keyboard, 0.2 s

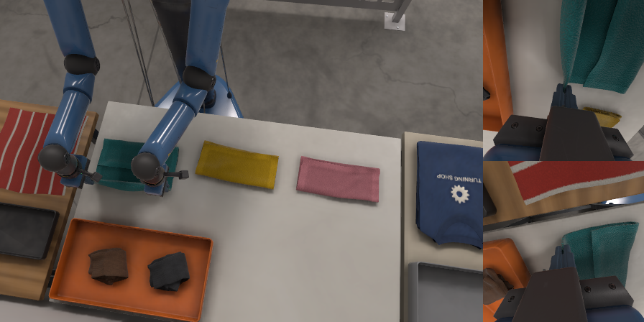R -522 1128 312, 0 100 0, 14 0 99, 4. L -271 1128 285, 0 100 -1, 14 1 99, 4. Base. Camera 2039, -1 95 32, 100 1 0

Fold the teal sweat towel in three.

R> d3 r13 w21 k3 j1 x4 L> d2 r13 w20 k3 x2
